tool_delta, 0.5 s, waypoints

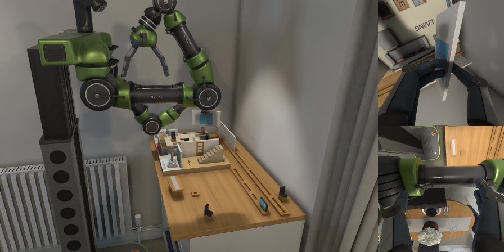R -150 196 987, 0 100 0, 97 0 22, 126, tips 0 -75 146, 12 74 147, -12 74 147. L 110 577 1646, 7 96 28, 22 -29 93, 2, tips 0 21 147, 12 3 136, -12 3 136. Base. Camera 1636, 0 37 93, 100 -1 0

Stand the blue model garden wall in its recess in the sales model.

R500500500500500500500 L589561552498516454498t500487496i500507496m500507495 B500500500
